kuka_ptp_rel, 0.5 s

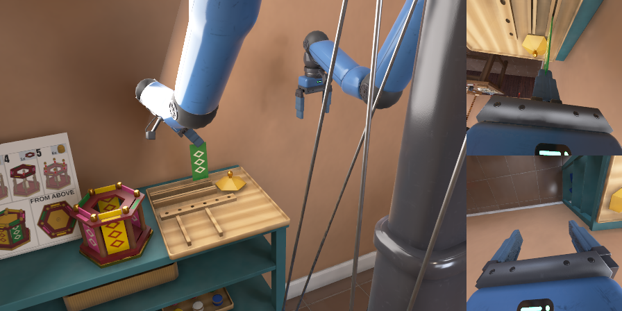R joints 6 21 88 0 -108 -6, 554 -264 1018, 0 0 -100, 0 100 0, 94. L joints 5 30 58 35 -91 -99, 612 131 979, 1 -57 -82, 100 -5 5, 2. Torso joints 838. Base. Camera -410 458 1450, 82 -36 -44, -42 -91 -5

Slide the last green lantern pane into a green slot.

R: PTP_REL {A1 -0.04, A2 0.07, A3 -0.15, A4 -0.02, A5 0.05, A6 0.03}
L: PTP_REL {A1 6.32, A2 -12.98, A3 29.37, A4 1.01, A5 -11.29, A6 13.64}
L: GRIP(0.0)
